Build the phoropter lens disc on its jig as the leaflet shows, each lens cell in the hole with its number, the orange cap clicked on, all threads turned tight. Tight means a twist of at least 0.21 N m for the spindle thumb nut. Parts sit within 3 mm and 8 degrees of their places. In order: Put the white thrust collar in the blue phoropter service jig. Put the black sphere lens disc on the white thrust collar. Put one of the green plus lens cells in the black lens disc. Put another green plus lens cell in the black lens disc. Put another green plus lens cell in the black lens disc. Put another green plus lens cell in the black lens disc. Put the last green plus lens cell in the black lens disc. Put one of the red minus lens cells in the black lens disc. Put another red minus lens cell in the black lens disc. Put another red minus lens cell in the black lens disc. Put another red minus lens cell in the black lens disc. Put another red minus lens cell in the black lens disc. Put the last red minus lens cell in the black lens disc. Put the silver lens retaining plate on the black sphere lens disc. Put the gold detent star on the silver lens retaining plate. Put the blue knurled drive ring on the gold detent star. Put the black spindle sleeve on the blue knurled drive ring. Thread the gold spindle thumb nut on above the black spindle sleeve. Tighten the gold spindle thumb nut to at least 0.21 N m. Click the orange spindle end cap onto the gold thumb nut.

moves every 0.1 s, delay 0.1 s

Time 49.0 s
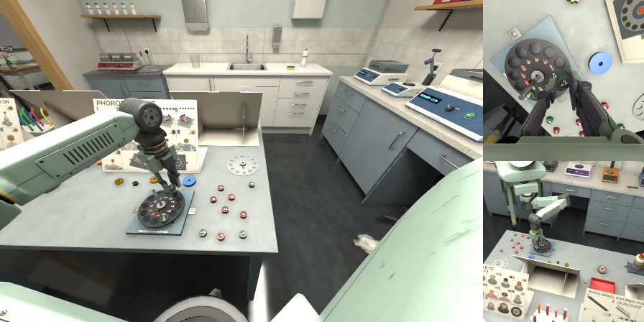C540 R441601341500600500553500585022e407548258 E466540

R500519500
R500518500
R501514500
R500509500
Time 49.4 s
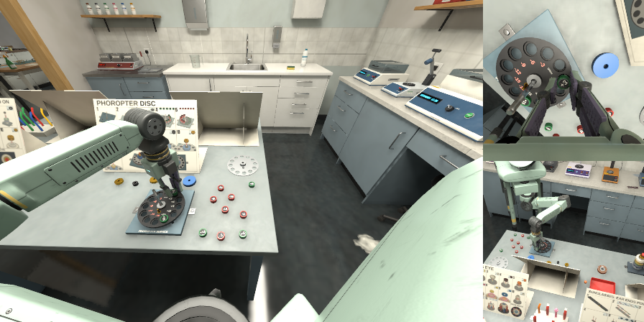C540 R441608341500600500553500585022e406551258 E466540

hold
R500502500
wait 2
R500502500500500500510
R500502500500500500508
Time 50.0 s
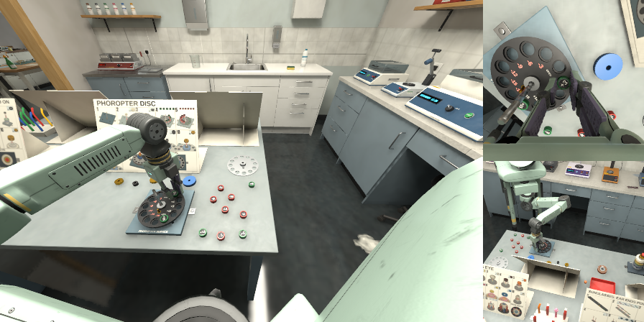C540 R441610341500600500553500585022e406551258 E466540

hold
hold
R500496499500500500508
R500488499
